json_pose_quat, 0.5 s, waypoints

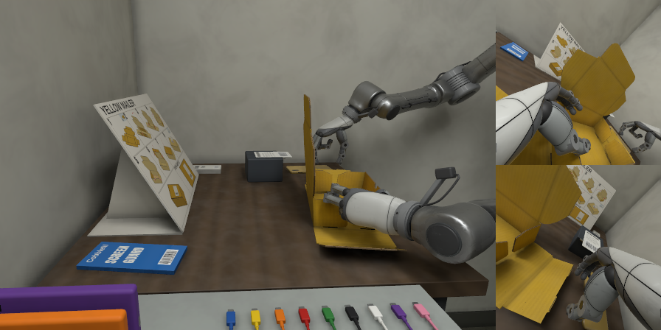R 674 -304 59, 2 1 -100, 100 10 2, 57, tips 13 14 134, 25 87 135, 7 87 135, -11 44 71. L 648 64 77, 4 -98 -18, -100 -3 -5, 57, tips 13 -14 134, 26 -87 136, 7 -88 135, -11 -43 71. Base. Camera 773 758 315, 14 -96 -26, -99 -15 1
{"right": {"position": [0.674, -0.304, 0.059], "rotation": [0.006, 0.672, 0.741, 0.009], "gripper": 0.057, "thumb": [0.013, 0.014, 0.134], "index": [0.025, 0.087, 0.135], "middle": [0.007, 0.087, 0.135], "ring": [-0.011, 0.044, 0.071]}, "left": {"position": [0.648, 0.064, 0.077], "rotation": [0.432, 0.542, -0.545, 0.473], "gripper": 0.057, "thumb": [0.013, -0.014, 0.134], "index": [0.026, -0.087, 0.136], "middle": [0.007, -0.088, 0.135], "ring": [-0.011, -0.043, 0.071]}, "base": [0.000, 0.000, 0.000]}

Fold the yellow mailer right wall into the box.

{"right": {"position": [0.672, -0.283, 0.029], "rotation": [0.065, 0.628, 0.767, 0.112], "index": [0.025, 0.088, 0.135], "ring": [-0.010, 0.044, 0.072]}, "left": {"position": [0.648, 0.065, 0.073], "rotation": [0.436, 0.543, -0.541, 0.471], "index": [0.025, -0.087, 0.136], "middle": [0.005, -0.088, 0.135]}}
